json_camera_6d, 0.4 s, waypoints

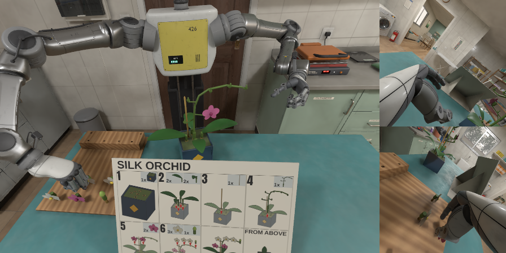R -369 197 623, 6 79 61, 100 -1 -9, 11, tips 15 32 134, 17 70 135, 7 47 80, -11 44 71. L 357 -109 728, -86 50 -13, -43 -55 71, 61, tips 12 -12 134, 25 -90 135, 6 -89 135, -11 -44 71. Base. Camera 593, -5 -77 -63
{"right": {"position": [-0.369, 0.197, 0.623], "rotation": [0.060, -0.609, 0.791, 0.996, -0.013, -0.085], "gripper": 0.011, "thumb": [0.015, 0.032, 0.134], "index": [0.017, 0.070, 0.135], "middle": [0.007, 0.047, 0.080], "ring": [-0.011, 0.044, 0.071]}, "left": {"position": [0.357, -0.109, 0.728], "rotation": [-0.281, -0.670, -0.687, -0.433, -0.550, 0.714], "gripper": 0.061, "thumb": [0.012, -0.012, 0.134], "index": [0.025, -0.090, 0.135], "middle": [0.006, -0.089, 0.135], "ring": [-0.011, -0.044, 0.071]}, "base": [0.000, 0.000, 0.000]}

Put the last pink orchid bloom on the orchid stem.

{"right": {"position": [-0.368, 0.221, 0.620], "rotation": [0.059, -0.613, 0.788, 0.997, -0.010, -0.083], "gripper": 0.010, "thumb": [0.015, 0.033, 0.134], "index": [0.017, 0.070, 0.135], "middle": [0.007, 0.047, 0.080], "ring": [-0.011, 0.044, 0.072]}, "left": {"position": [0.357, -0.108, 0.728], "rotation": [-0.280, -0.670, -0.687, -0.433, -0.551, 0.714], "gripper": 0.061, "thumb": [0.013, -0.012, 0.134], "index": [0.025, -0.090, 0.135], "middle": [0.006, -0.089, 0.135], "ring": [-0.011, -0.044, 0.071]}, "base": [0.000, 0.000, 0.000]}
